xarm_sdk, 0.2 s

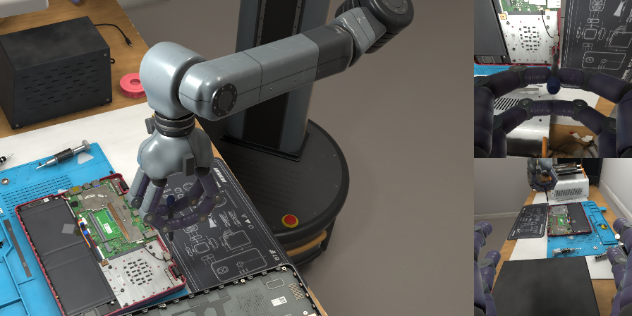R 501 -374 260, 61 73 -29, 74 -66 -9, 151, tips 22 -87 176, 22 87 176, -22 87 176, -22 -87 176. L 818 53 148, 18 11 -98, -72 69 -6, 4, tips 22 12 156, 22 -11 156, -22 -6 154, -22 7 154. Camera 1526 309 1039, -70 -17 -70, -31 95 9
right.set_servo_cartesian([501.1, -374.3, 260.2, -162.4, -72.2, 31.6])
right.set_gripper_position(850)
right.move_thumb(22.1, -87.4, 176.0)
right.move_index(22.1, 87.2, 176.1)
right.move_middle(-22.1, 87.2, 176.1)
right.move_ring(-22.1, -87.2, 176.1)
left.set_servo_cartesian([817.9, 52.5, 147.5, -176.7, 11.6, -133.4])
left.set_gripper_position(22)
left.move_thumb(21.8, 12.2, 155.8)
left.move_index(22.1, -10.8, 155.7)
left.move_middle(-22.1, -6.5, 153.6)
left.move_ring(-22.1, 6.6, 154.0)

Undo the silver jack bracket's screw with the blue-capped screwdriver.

right.set_servo_cartesian([500.4, -374.3, 260.7, -162.5, -72.2, 31.7])
left.set_servo_cartesian([822.6, 44.7, 149.3, -178.8, 11.7, -156.3])
left.set_gripper_position(0)
left.move_thumb(22.0, -1.7, 147.0)
left.move_index(20.1, 12.1, 140.5)
left.move_middle(-22.1, 10.6, 142.2)
left.move_ring(-22.1, -10.6, 142.3)
